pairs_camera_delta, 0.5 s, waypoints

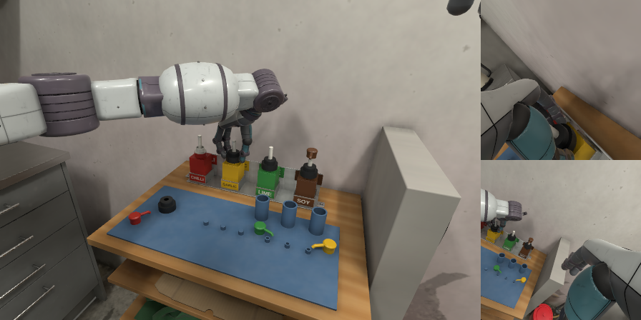R 177 -121 173, -3 90 44, 46 -38 80, 119, tips 21 -14 152, 30 130 154, 6 130 155. L -21 -20 835, -3 90 44, 77 30 -56, 41, tips 22 -25 153, 30 -86 155, 6 -86 154. Camera 472, 2 -90 -44

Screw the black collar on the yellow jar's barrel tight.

R: position x=-2 y=-1 z=+0 rotation rx=-0.1 ry=+0.0 rz=-0.2 thumb thumb_x=+0 thumb_y=+0 thumb_z=+0 index index_x=+0 index_y=+0 index_z=+0 | L: position x=-1 y=+0 z=-1 rotation rx=-1.6 ry=+47.7 rz=+23.0 grip=-14 thumb thumb_x=+2 thumb_y=-26 thumb_z=-6 index index_x=-1 index_y=+18 index_z=-4 middle middle_x=+1 middle_y=+9 middle_z=-2
